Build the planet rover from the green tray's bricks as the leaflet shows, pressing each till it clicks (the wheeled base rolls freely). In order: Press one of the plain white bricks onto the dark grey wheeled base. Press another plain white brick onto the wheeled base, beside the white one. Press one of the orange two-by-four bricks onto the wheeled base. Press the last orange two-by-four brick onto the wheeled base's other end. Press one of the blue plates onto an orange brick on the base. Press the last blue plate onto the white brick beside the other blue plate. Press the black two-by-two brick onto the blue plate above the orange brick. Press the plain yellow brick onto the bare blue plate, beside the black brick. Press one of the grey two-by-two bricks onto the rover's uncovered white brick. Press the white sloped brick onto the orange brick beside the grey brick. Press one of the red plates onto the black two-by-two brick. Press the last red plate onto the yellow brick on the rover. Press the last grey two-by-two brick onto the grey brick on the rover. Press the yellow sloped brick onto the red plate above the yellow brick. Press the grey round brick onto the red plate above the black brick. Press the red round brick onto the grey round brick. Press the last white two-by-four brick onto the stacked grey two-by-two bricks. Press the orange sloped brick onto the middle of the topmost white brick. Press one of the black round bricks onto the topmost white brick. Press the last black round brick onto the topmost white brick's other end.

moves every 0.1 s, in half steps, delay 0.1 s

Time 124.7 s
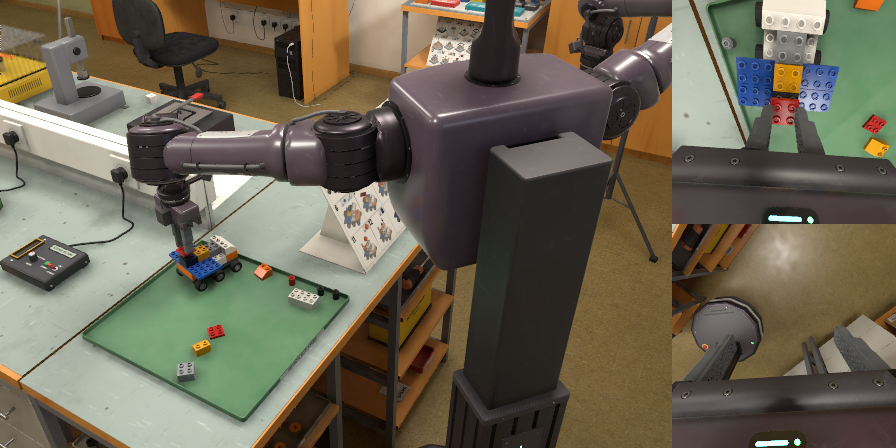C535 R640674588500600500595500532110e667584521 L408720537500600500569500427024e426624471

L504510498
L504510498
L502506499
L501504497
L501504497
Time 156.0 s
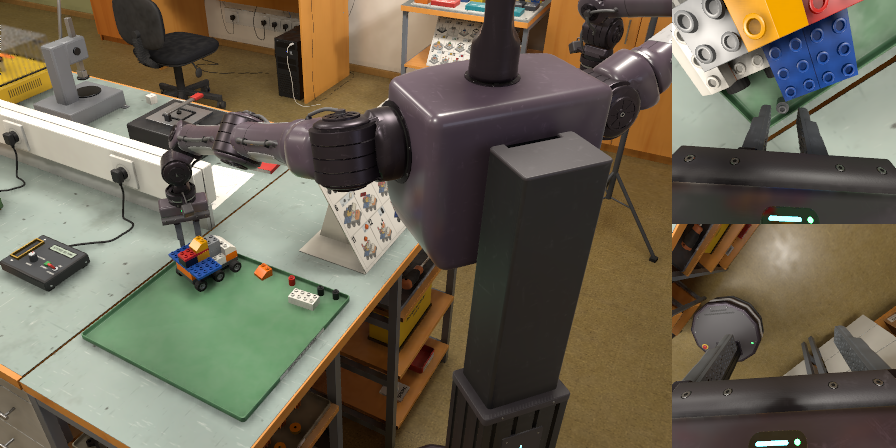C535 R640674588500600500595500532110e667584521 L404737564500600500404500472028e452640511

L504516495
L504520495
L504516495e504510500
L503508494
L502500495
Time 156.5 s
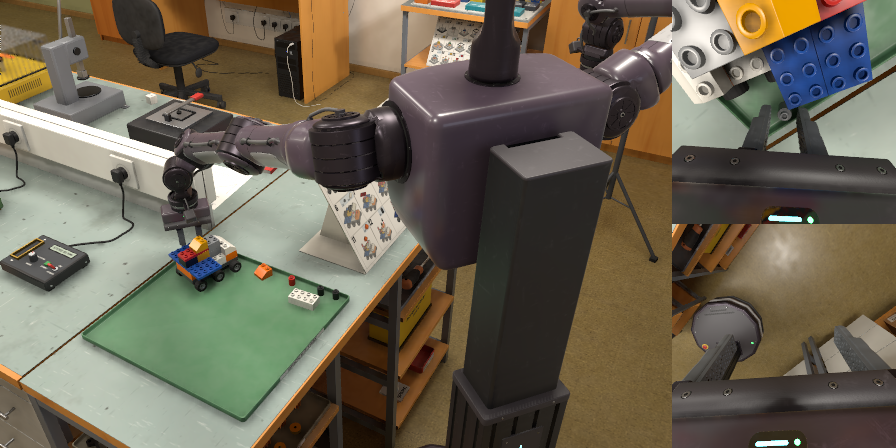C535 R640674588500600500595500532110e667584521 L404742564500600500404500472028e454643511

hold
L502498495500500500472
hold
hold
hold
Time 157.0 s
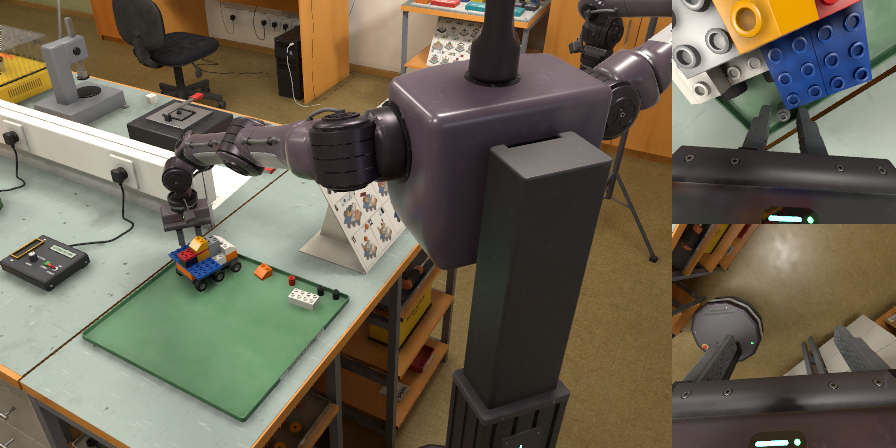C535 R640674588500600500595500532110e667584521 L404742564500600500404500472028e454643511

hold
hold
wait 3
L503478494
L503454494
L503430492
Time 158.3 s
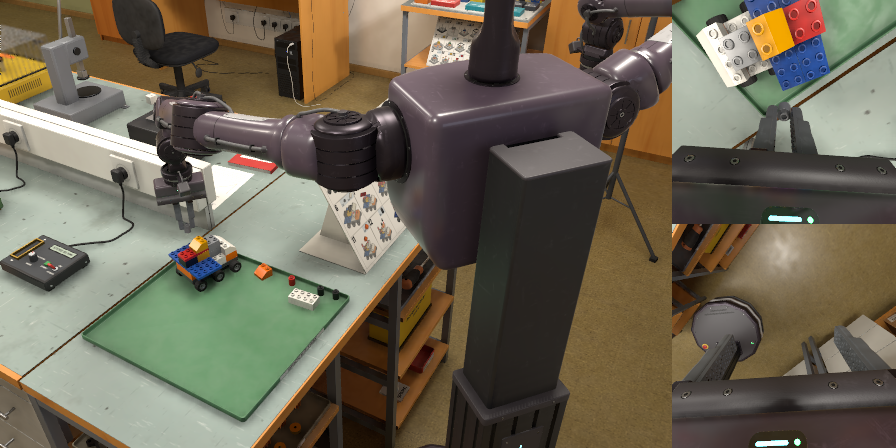C535 R640674588500600500595500532110e667584521 L405719559499600500404499472014e435623495

L512446419499504498500
L512462415499504498500
L509496427
L508532446499502498500
L504548469
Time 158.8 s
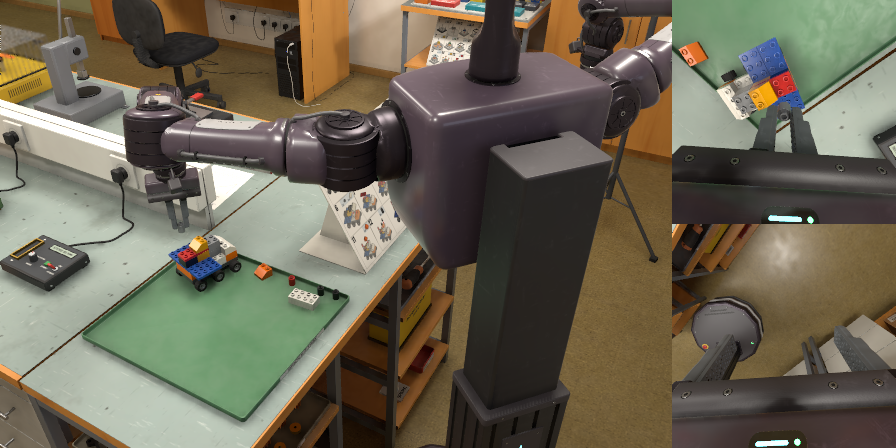C535 R640674588500600500595500532110e667584521 L407707539499600501403499476014e425617470

L502548487
L502532499
L502514499
hold
hold
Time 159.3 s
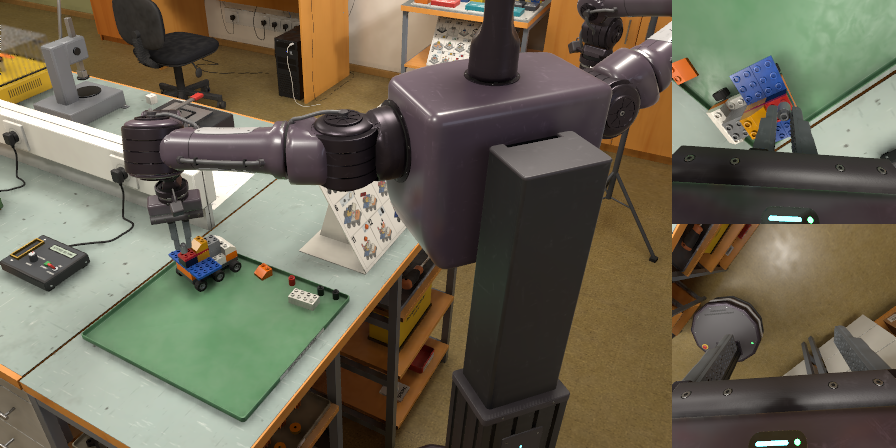C535 R640674588500600500595500532110e667584521 L408718535500600500403500476014e425620468

hold
hold
L501504502
L503510501
L502510499
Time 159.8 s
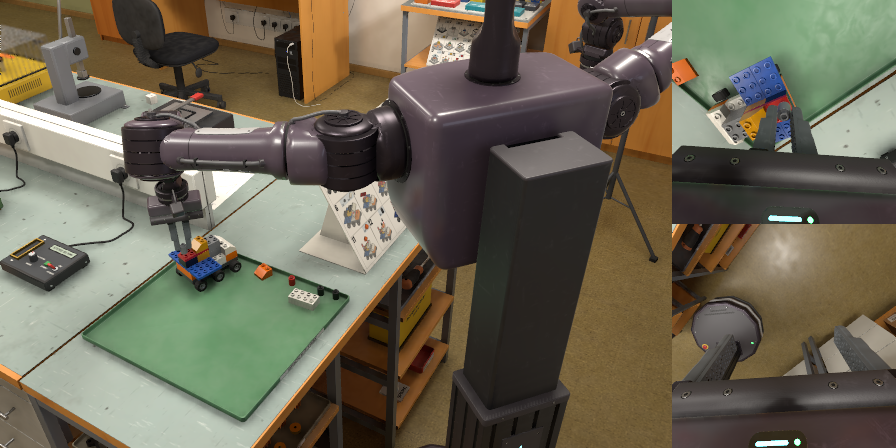C535 R640674588500600500595500532110e667584521 L408718535500600500403500476014e425620469

L502506499
L501504497
L501504497
L501506497
L501506497
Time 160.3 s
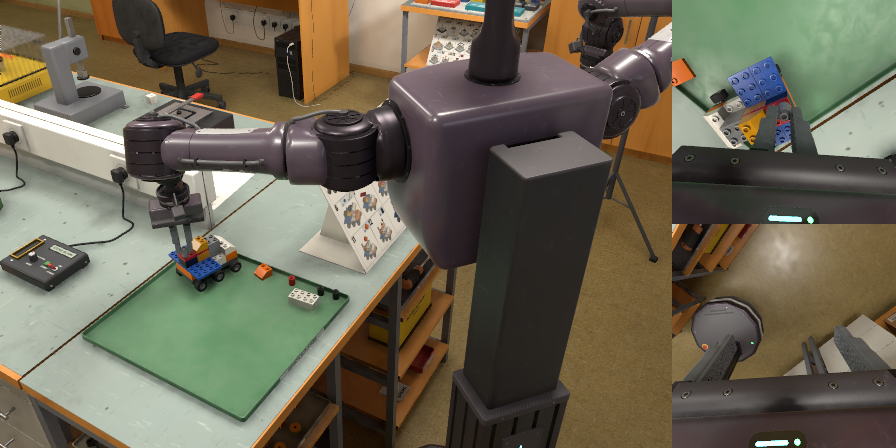C535 R640674588500600500595500532110e667584521 L408720535500600500403500476014e425621469

hold
hold
hold
L501506497
L501508497
hold
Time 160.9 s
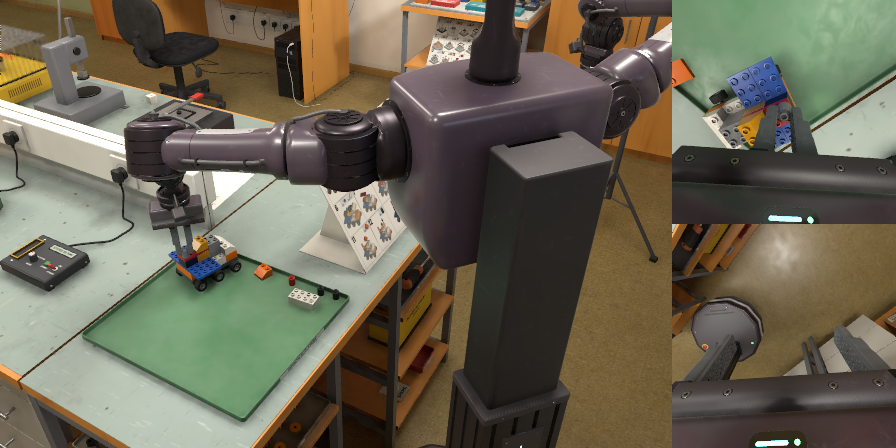C535 R640674588500600500595500532110e667584521 L408721535500600500403500476014e425621470

hold
hold
L501502497
L501500497500500500510
L499498498500500500509
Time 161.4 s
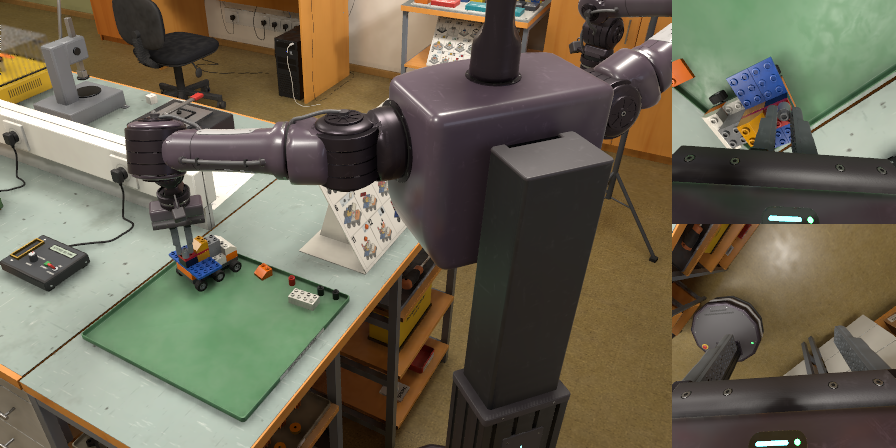C535 R640674588500600500595500532110e667584521 L408721535500600500403500476014e425621470

hold
hold
hold
hold
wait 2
L501476497
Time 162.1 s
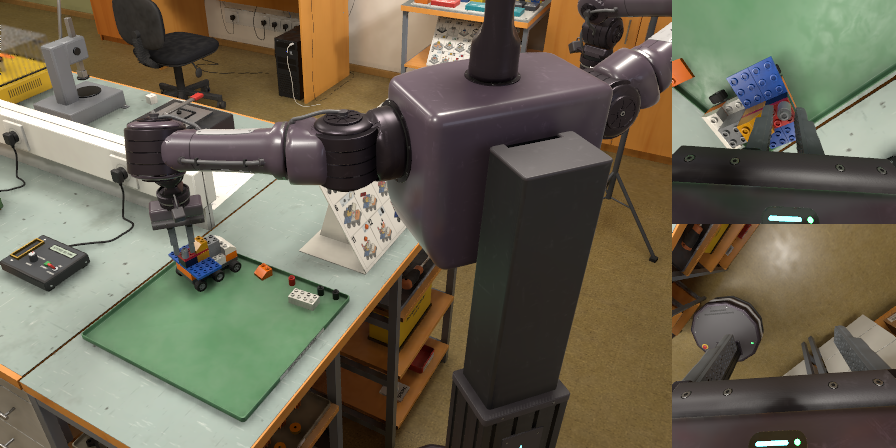C535 R640674588500600500595500532110e667584521 L408721535500600500403500476023e425621470

L505454497500502500503
L523448497500508500500e497478490
L546456494500516500500
L571484494500524500500
L590516496500532500500
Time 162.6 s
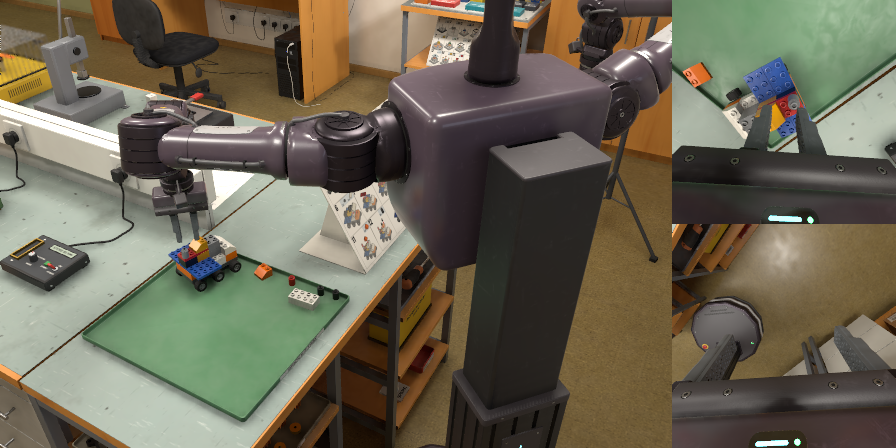C535 R640674588500600500595500532110e667584521 L413711535500600500402500483026e425617466

L597532496500536500500
L597536496500536500500
L597540495500534500500e504508529
L596542493500534500500
L595542496500534500500
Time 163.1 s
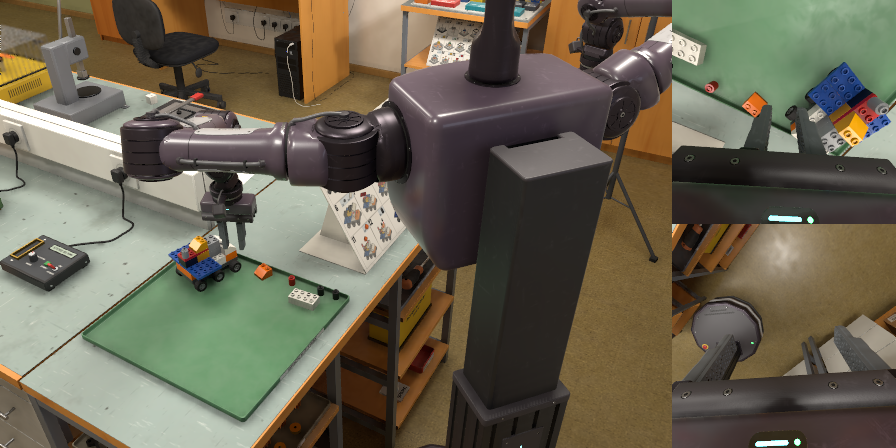C535 R640674588500600500595500532110e667584521 L439719534499600500401499515026e425620468

L592544495499534498500
L586546496499530498500
L577548496502526499500
L552544495502518499500e514520536
L525536496500510500500e513514529
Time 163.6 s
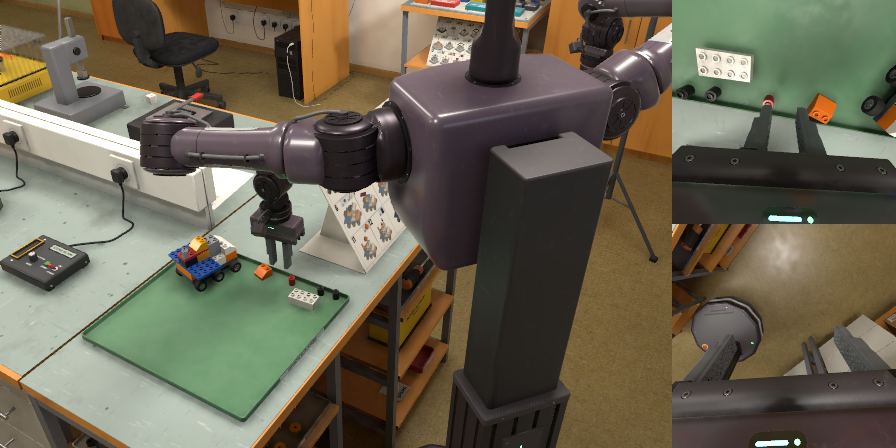C535 R640674588500600500595500532110e667584521 L463732534500600500410500544026e428626480

L508520498
hold
L499498498502500499500
hold
L497500499
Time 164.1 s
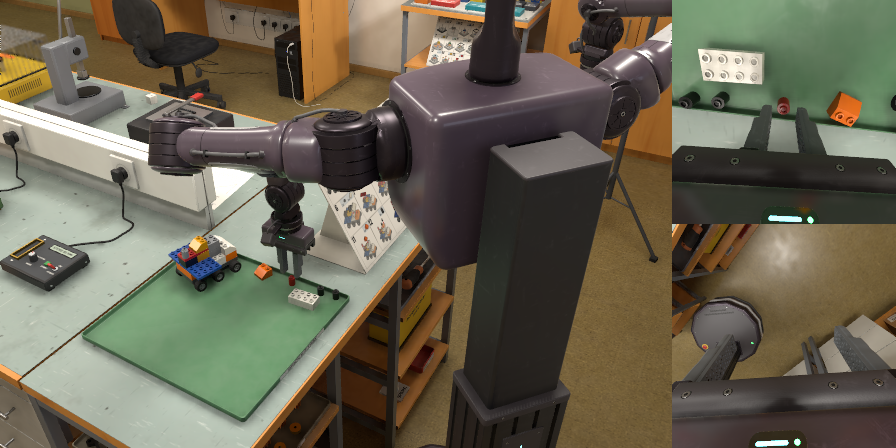C535 R640674588500600500595500532110e667584521 L467737534500600500412500548026e430627483

L497512499
L499524498
L499528498
L498524496
L499514498
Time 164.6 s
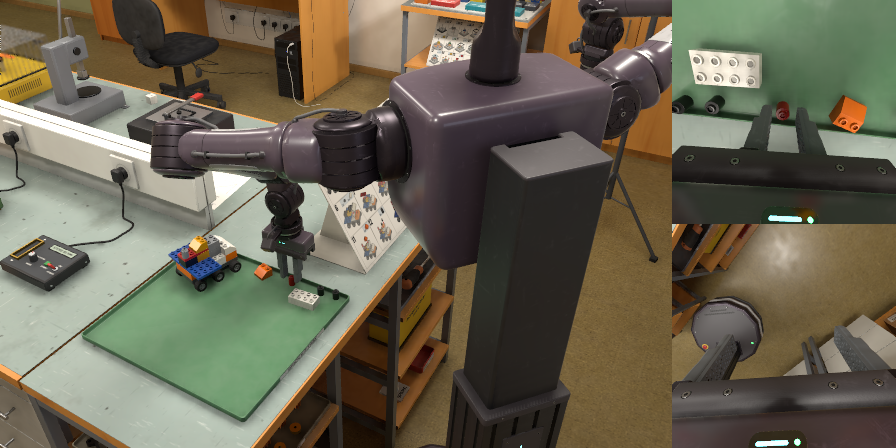C535 R640674588500600500595500532110e667584521 L467742534500600500412500548026e431630484

hold
hold
L498498496500500500474
hold
hold
hold
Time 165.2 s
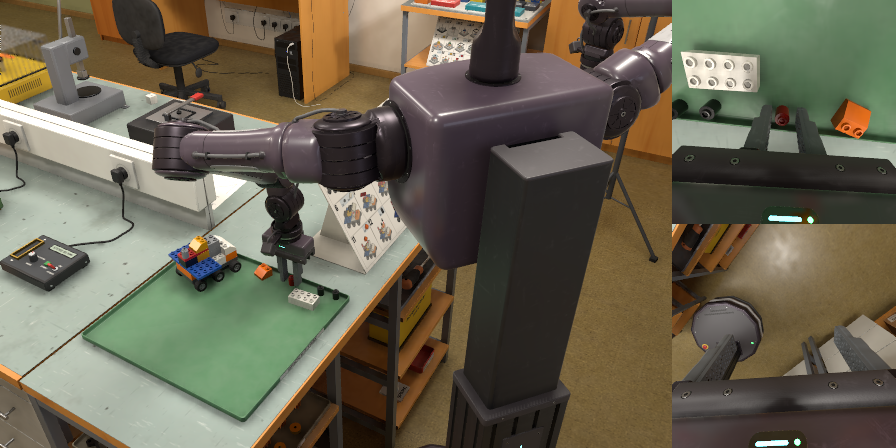C535 R640674588500600500595500532110e667584521 L467743534500600500412500548026e431630485

hold
hold
hold
hold
L492480497
L477458499
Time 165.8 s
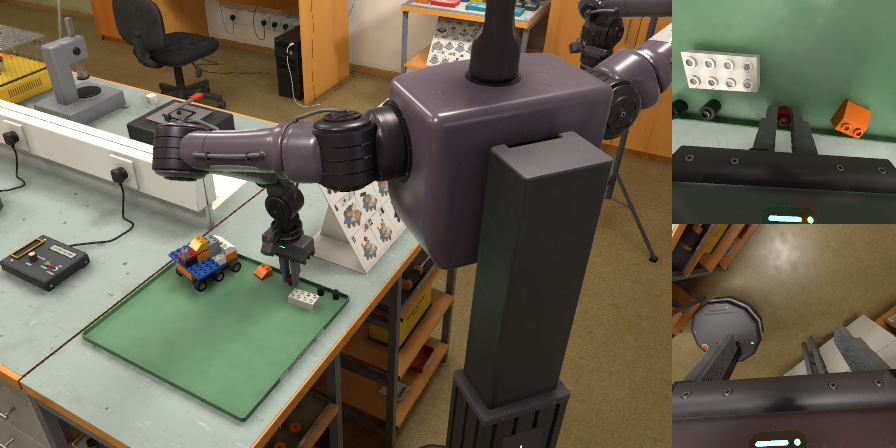C535 R640674588500600500595500532110e667584521 L466743534500600500412500548014e431630485

L450446499500502500500
L425442499
L411444499500502500500e485466458
L405446500500502500500e489468465
L403448501500502500500
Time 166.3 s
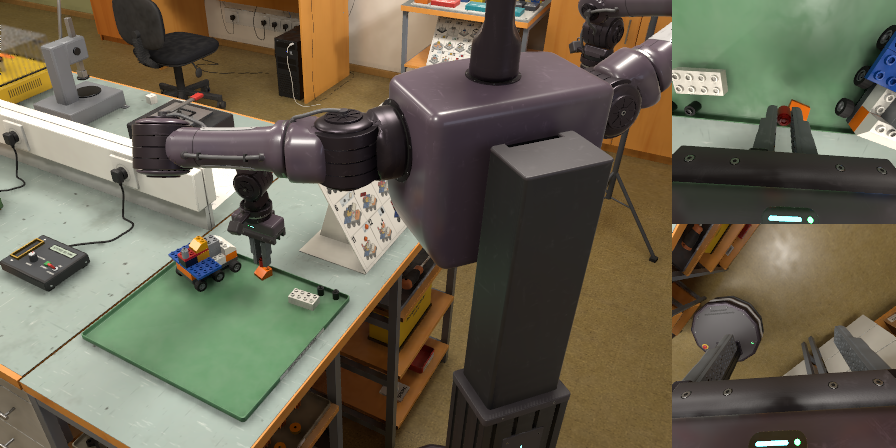C535 R640673588500600500595500532110e667584521 L449728534500600500413500549014e427623474

L405450500
L403452501500502500500
L402456499498504501500
L402458499
L407466499501502502500
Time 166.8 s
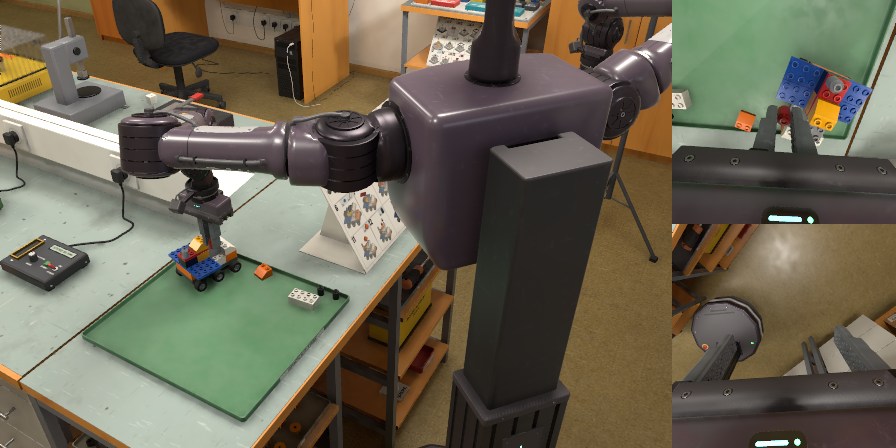C535 R640674588500600500595500532110e667584521 L422715534500600500414500551014e425618466

L429488499
L456508498
Re497498504 L479512499e503498519
L496506500
L502502499
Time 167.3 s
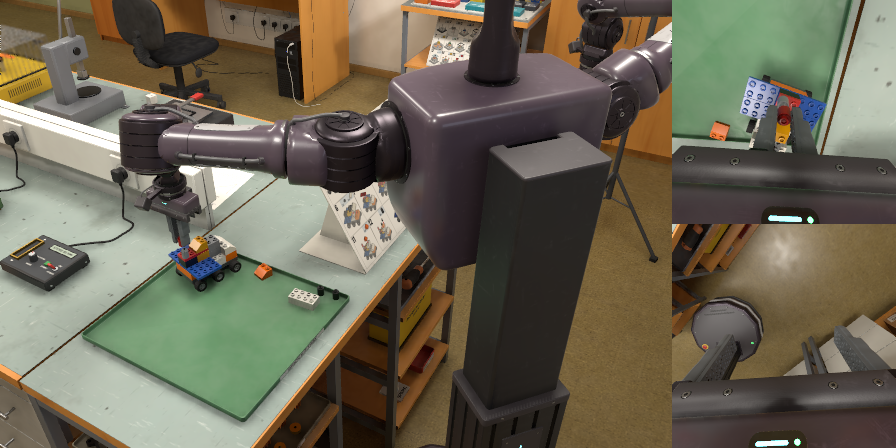C535 R639674588500600500595500532110e667584521 L407714535500600500415500552014e425617468

hold
hold
hold
L502504499
L504510498
L504510498
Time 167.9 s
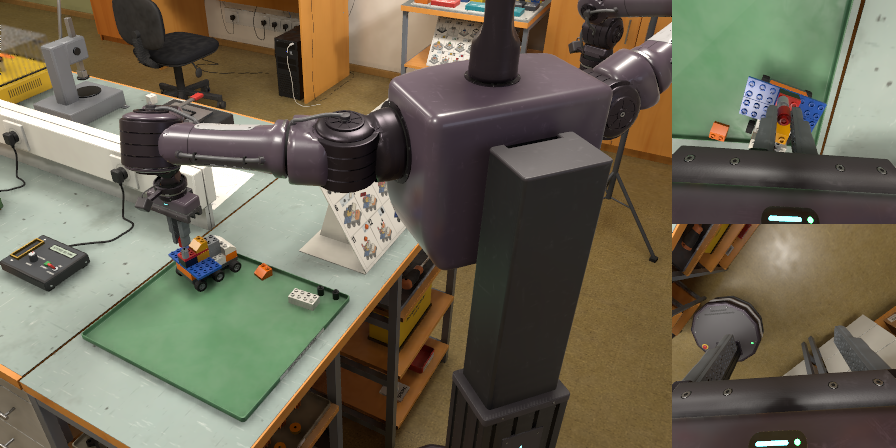C535 R640674588500600500595500532110e667584521 L408715535499600500415499552014e425617468

L501506497
L501504497
L501504497
L501504497
L501506497
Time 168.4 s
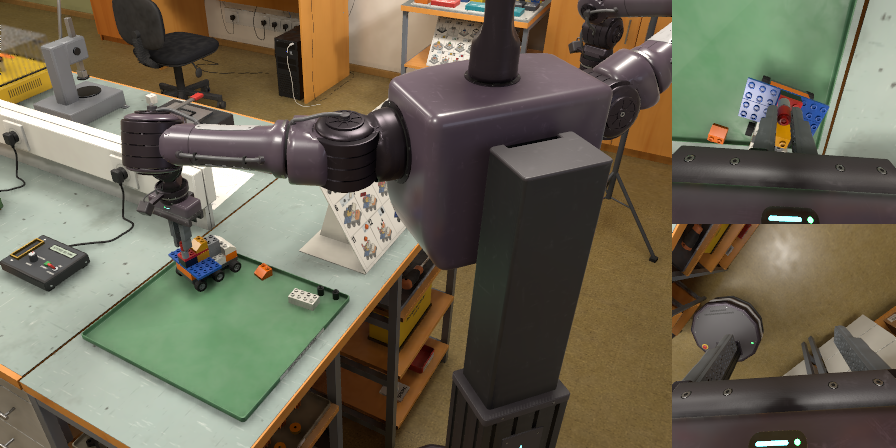C535 R640674588500600500595500532110e667584521 L408717535499600500415499552014e425618468

hold
hold
hold
L500504496
L500506496
hold
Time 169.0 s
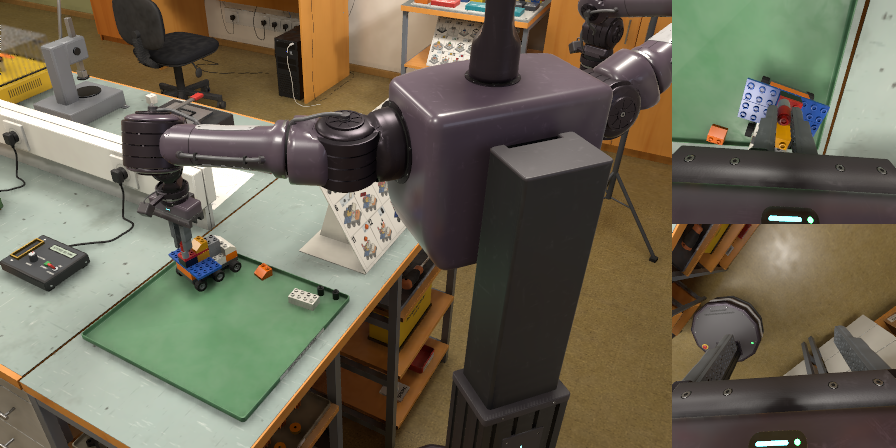C535 R640674588500600500595500532110e667584521 L408718535499600501415499552014e425618469

hold
L501502497
L501498497499500498510
L501498497499500498509
hold
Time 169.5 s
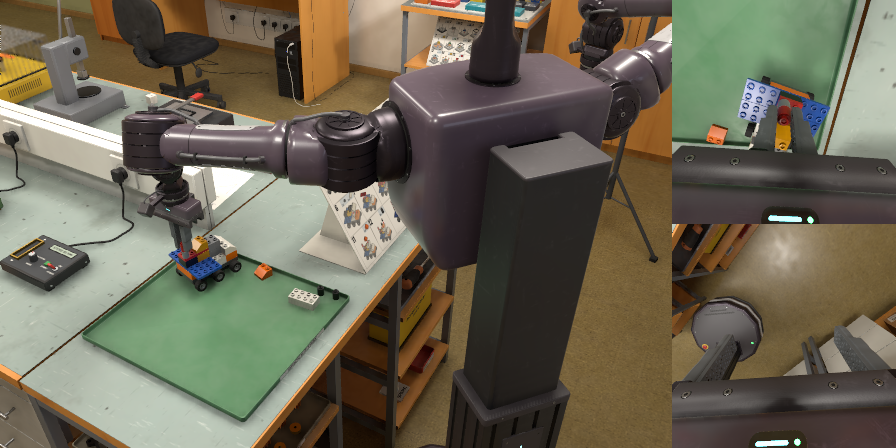C535 R640674588500600500595500532110e667584521 L408718535500600500415500552014e425618469

hold
hold
hold
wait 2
L499476498
L503450496501500502540
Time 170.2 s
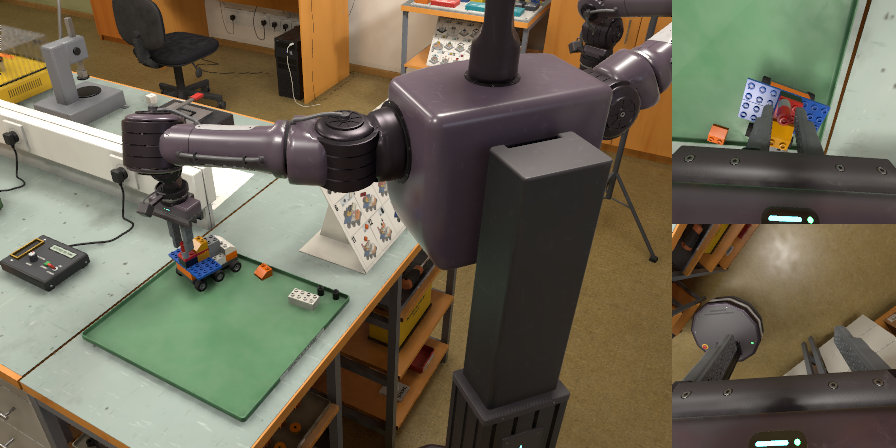C535 R640674588500600500595500532110e667584521 L408718535500600500415500552023e425618469

L515434494501500502540
L533436490500500500540
L560470482499498498540
L586512475499496498533
L596534472
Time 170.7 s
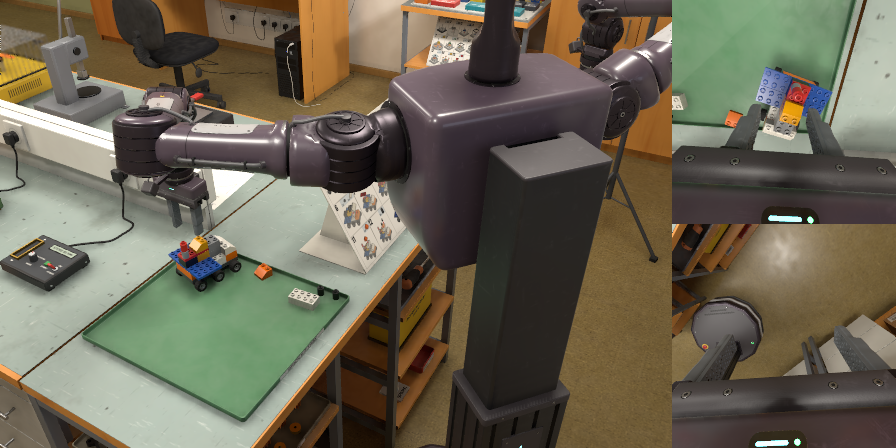C535 R640674588500600500595500532110e667584521 L415705533500600501414499552058e424615462

Re497498504 L596538472500498500500e500504496
L596540472500498500500
L594542473500498500500
L594544473500496500500
L593546474
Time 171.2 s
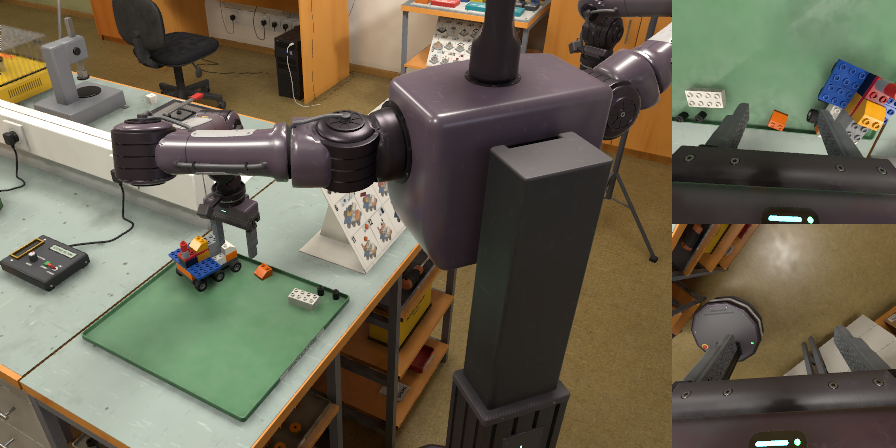C535 R640674588500600500595500532110e667584521 L442716526499600500413499549076e424617460

L591548475501498497500
L591550475501498497500
L585550476500498500500e510522553
L574550477500498500500e513522554
L552544484
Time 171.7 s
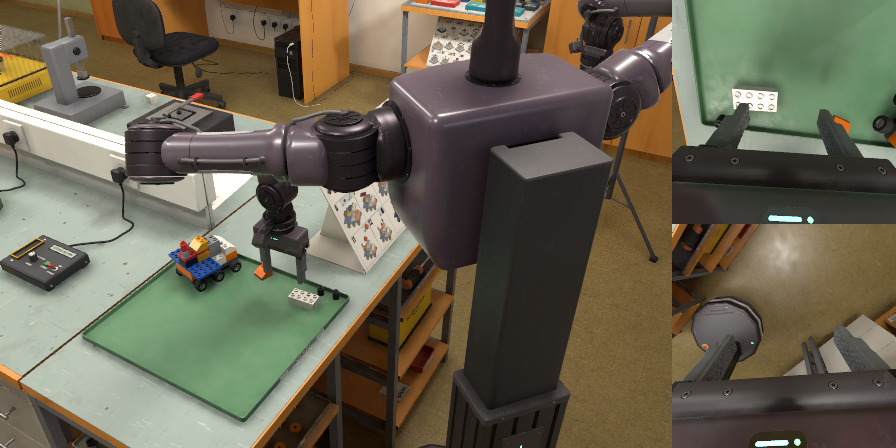C535 R640674588500600500595500532110e667584521 L467729519499600500412499547076e426623470

L527536491
L509520495
hold
hold
hold
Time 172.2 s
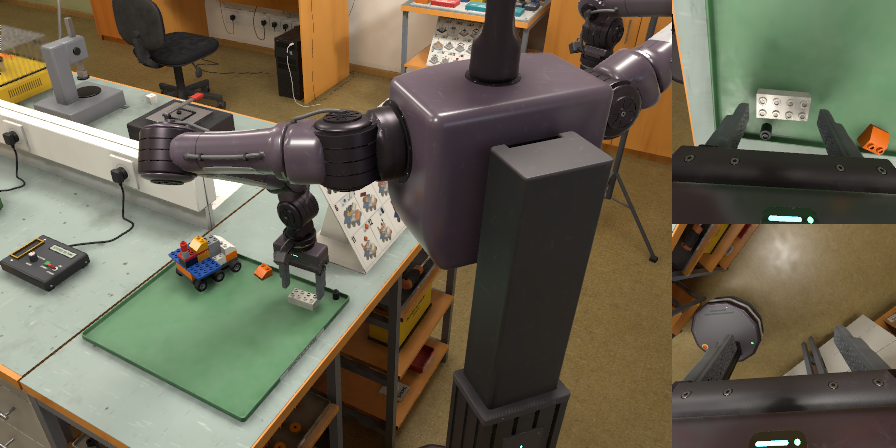C535 R640674588500600500595500532110e667584521 L475737517499600500411499546076e427627476

L501514497
L500528496
L500530496
L499524498
L499514498
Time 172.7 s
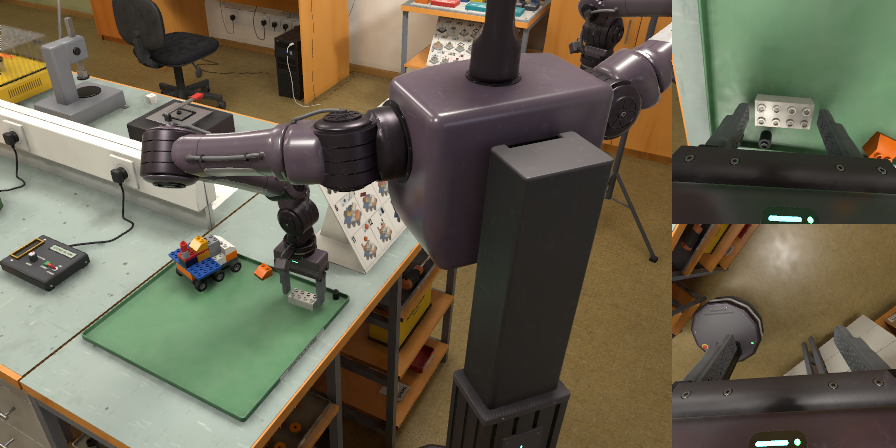C535 R640674588500600500595500532110e667584521 L475742517500600500411500546076e428629477

hold
hold
L499498498500498500460
L499498498500498500460
L499500498500500500460
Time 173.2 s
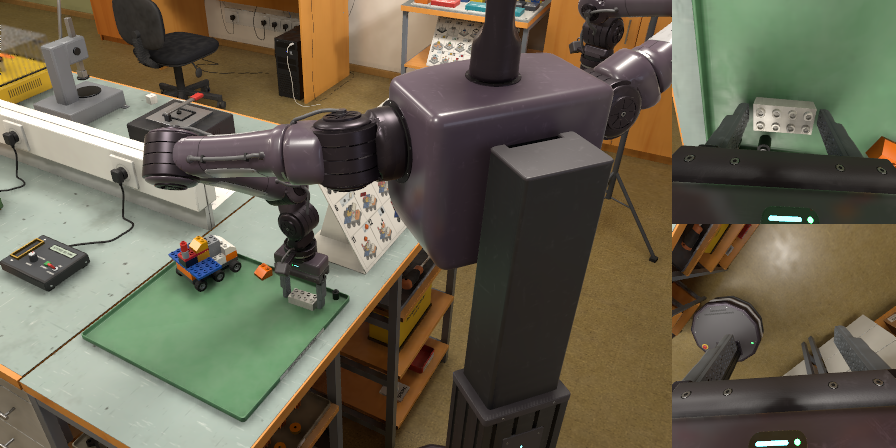C535 R640674588500600500595500532110e667584521 L475744517500600500411500546076e428630478

L499500498502500499460
L501500497502500499460
L500500496500500500490
L500500496500500500490
L499500498500500500490
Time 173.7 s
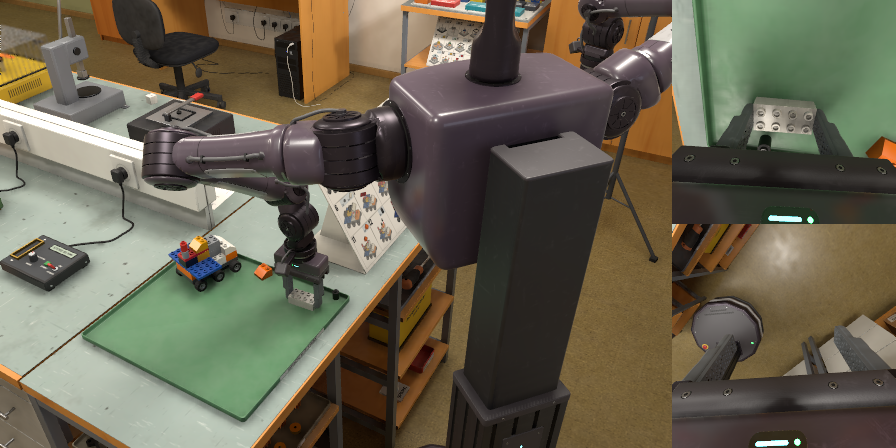C535 R640674588500600500595500532110e667584521 L475744517500600500411500546062e428630477

hold
hold
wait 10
L487484505500502500500
L473468514500506500500
L454456524500508500500
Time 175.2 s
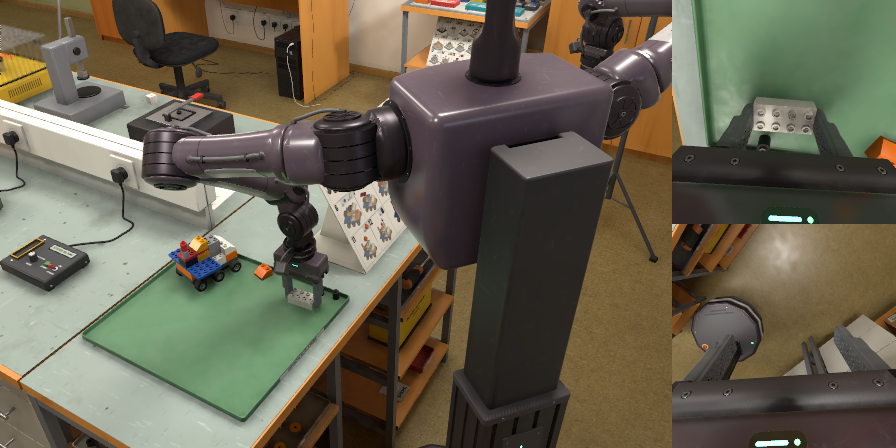C535 R640674588500600500595500532110e667584521 L474742518500600500411500546062e428630477

L438448532500510500500
L428446540500512500500e494464488
L424448540500514500500
L422450541500514500500
L425452542500512500500
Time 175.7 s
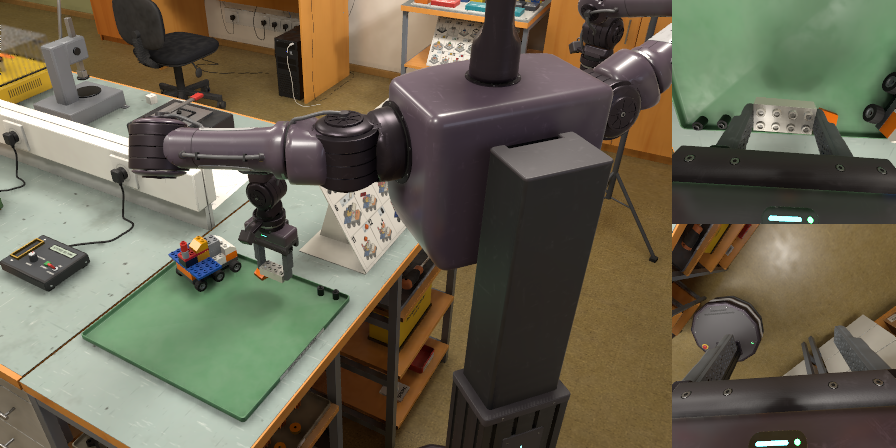C535 R640674588500600500595500532110e667584521 L457729527500600500417500556062e426621471

L423454543500512500500
L421454543501514502500
L421456543501514502500
L421460543498514501500
L421466543500514500500
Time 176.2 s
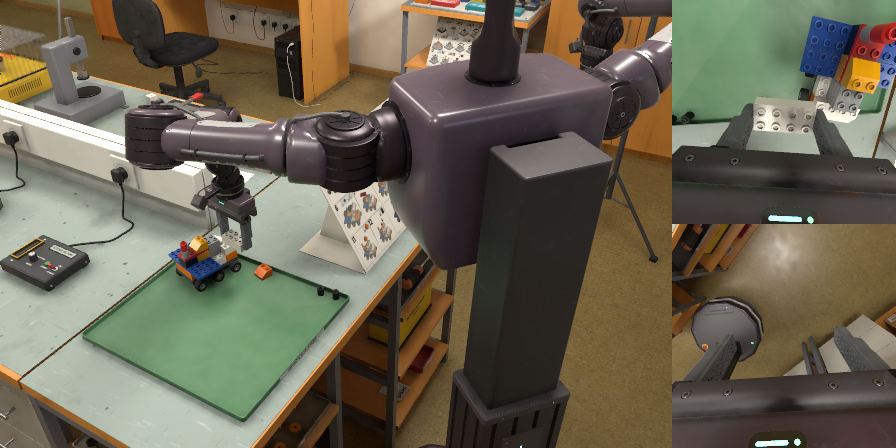C535 R640674588500600500595500532110e667584521 L435716539500600501425500566062e426617472

L426474541501512502500
L452502525501508502500e513496538
L481526510
L494524501
L498512496
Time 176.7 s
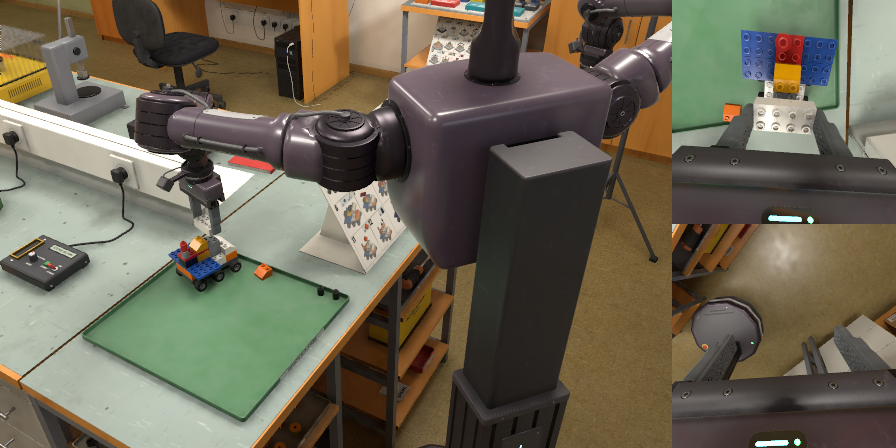C535 R640674588500600500595500532110e667584521 L420714549500600500431500573062e428615480

hold
hold
hold
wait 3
L503498496
hold
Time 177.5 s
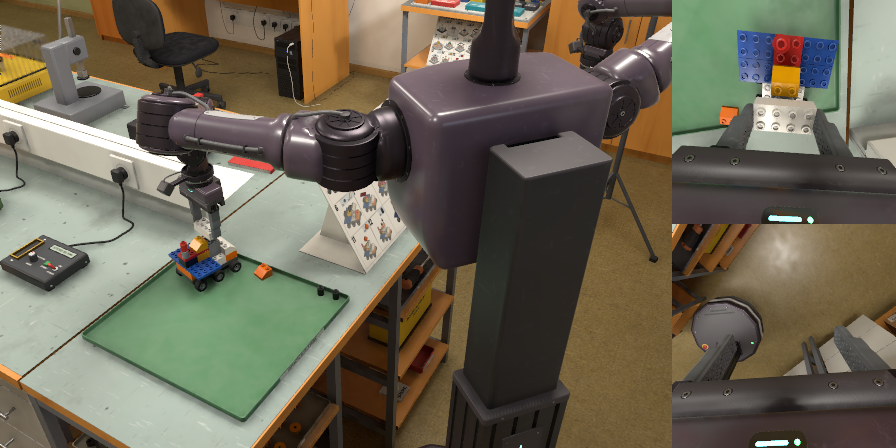C535 R640674588500600500595500532110e667584521 L419716548500600500431500572062e428616481

hold
hold
L502504499
L503508501
L502514499
L500516496
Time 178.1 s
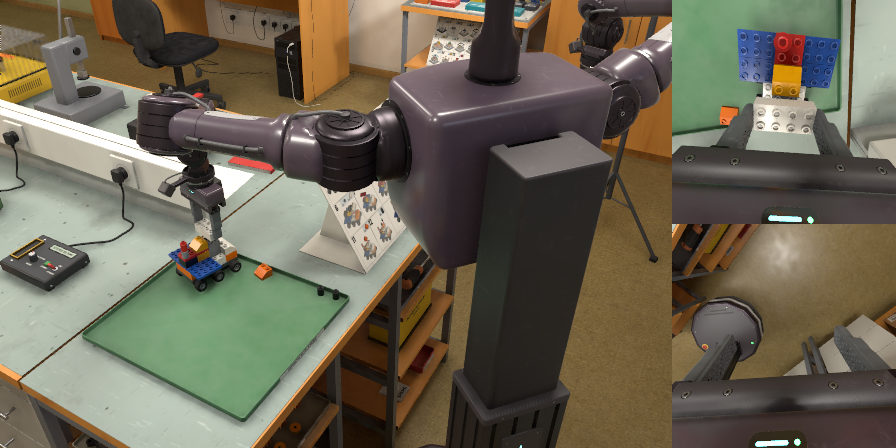C535 R640674588500600500595500532110e667584521 L420717549500600500431500572062e428617481

L498514496501500502500
L499508498
L501504497
L500504496
L500506496
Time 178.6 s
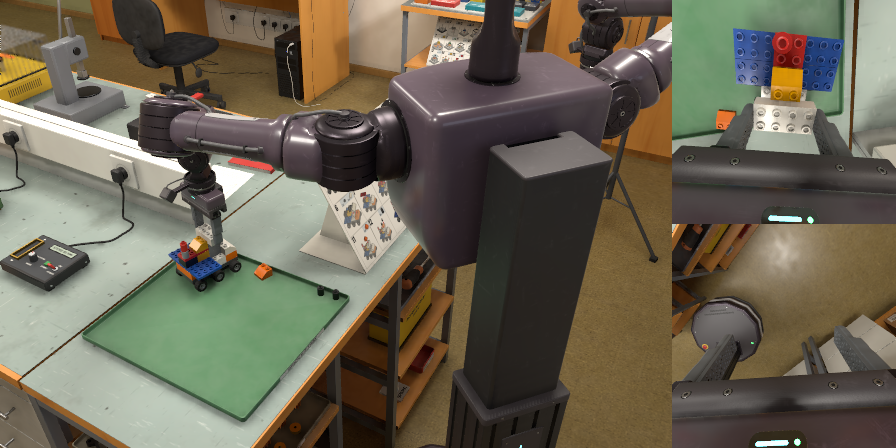C535 R640674588500600500595500532110e667584521 L420720549499600501431499572062e428618482

L500510496
L499518494
L498524492
L498522492497500499500
hold
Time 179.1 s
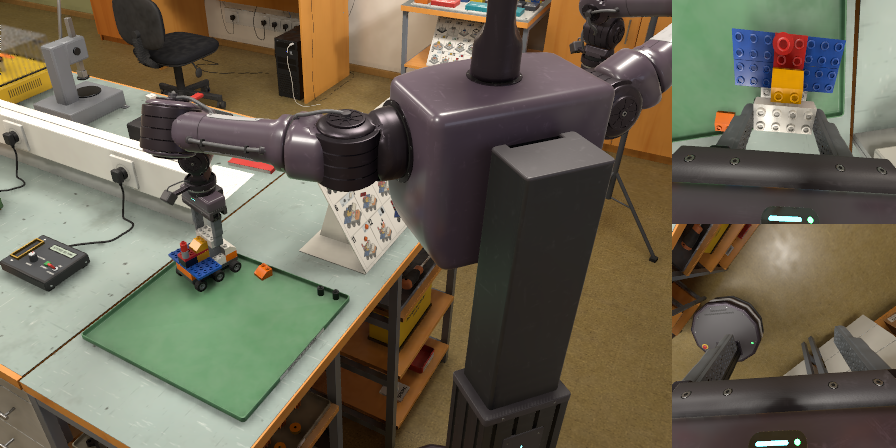C535 R640674588500600500595500532110e667584521 L420721548499600501431498572062e429618482

hold
hold
L499510494
L500500496500500500510
L501498497500500500509
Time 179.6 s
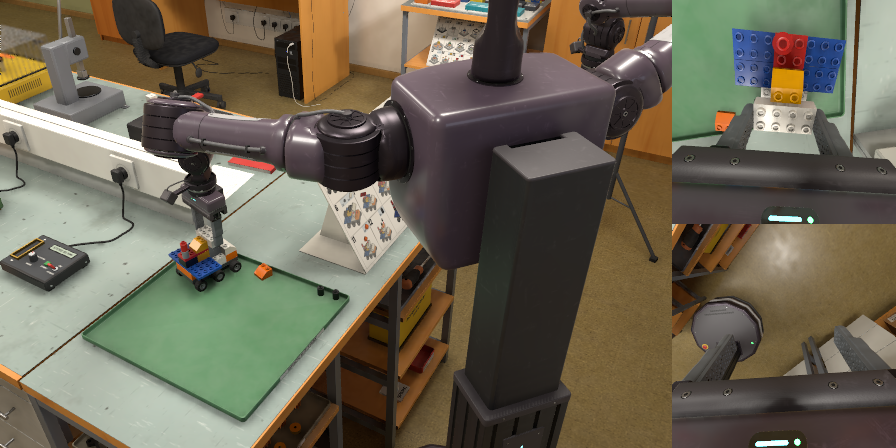C535 R640674588500600500595500532110e667584522 L420721548499600500431499572062e429619482

hold
hold
hold
hold
hold
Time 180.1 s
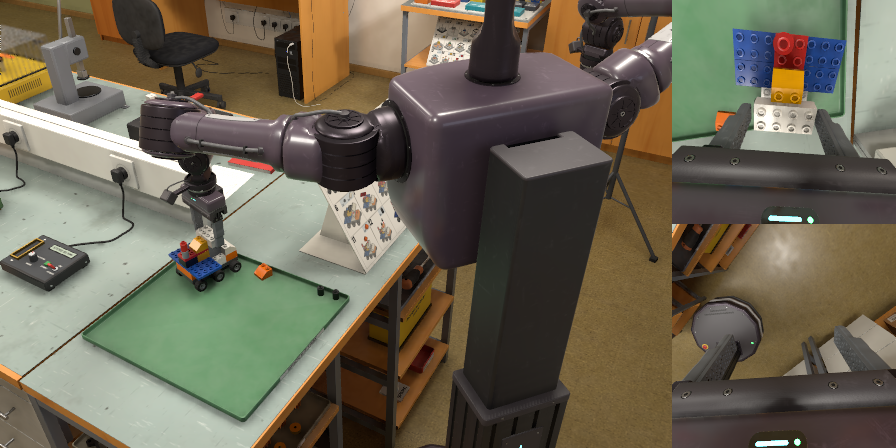C535 R640674588500600500595500532110e667584521 L420721548499600500431499572071e429618482

hold
L499478498
L501452497
L503428496
L511422494500500500470
L541460488499502498500e499480494
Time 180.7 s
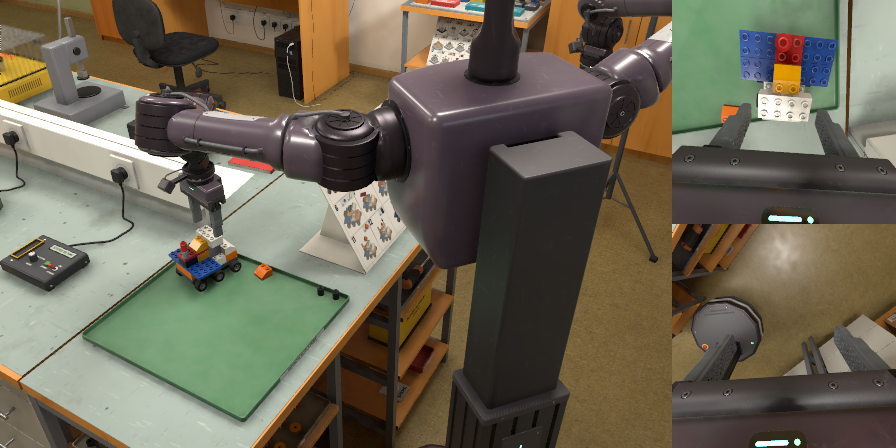C535 R640674588500600500595500532110e667584521 L420712548499600501431499572071e428615479

L570508483499504498500
L578542482
L575560483500502500500
L569570484500504500500
L562574485
